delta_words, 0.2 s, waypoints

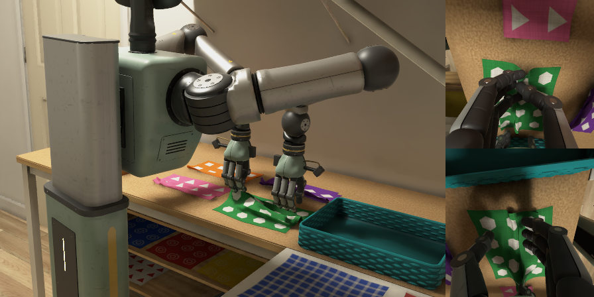R 201 539 1310, -1 100 -1, -61 -1 -79, 48, tips 0 -55 145, 23 11 146, 0 11 146, -23 11 147. L 61 534 1430, -1 100 -1, 61 1 79, 0, tips 0 2 142, 23 0 143, 0 -12 148, -23 1 143. Base. Camera 1373, 1 28 96, 100 -3 0

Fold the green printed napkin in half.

R left 5 down 10 near 5 tipaway 1 open 1t500500500i500500500m500500500r500500500 L right 0t500493496i500500501m500512495r500500499 B500500500
